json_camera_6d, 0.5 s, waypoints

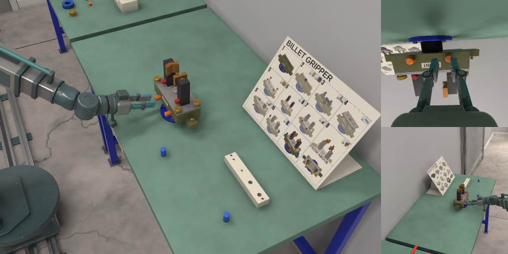R -148 -93 1415, 83 -11 54, -47 -66 59, 24. Base. Camera 1027, 0 -69 -73
{"arm": {"position": [-0.148, -0.093, 1.415], "rotation": [-0.289, 0.745, 0.601, -0.469, -0.658, 0.589], "gripper": 0.024}, "base": [0.000, 0.000, 0.000]}

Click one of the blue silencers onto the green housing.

{"arm": {"position": [-0.126, -0.040, 1.362], "rotation": [-0.116, 0.967, -0.227, -0.786, 0.050, 0.616], "gripper": 0.027}, "base": [0.000, 0.000, 0.000]}
